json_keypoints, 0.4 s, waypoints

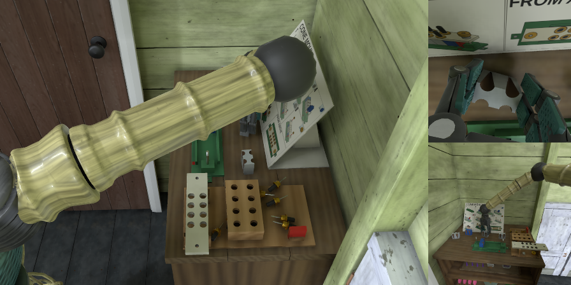R 810 -447 865, 0 -1 -100, -100 -4 0, 58. Base. Camera -162 -662 1852, 63 22 -74, 33 -94 0
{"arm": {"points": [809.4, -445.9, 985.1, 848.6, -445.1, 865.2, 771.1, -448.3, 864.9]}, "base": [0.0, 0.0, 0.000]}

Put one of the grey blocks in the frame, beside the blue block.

{"arm": {"points": [807.0, -443.1, 1010.3, 841.6, -444.0, 890.4, 773.1, -443.8, 890.1]}}
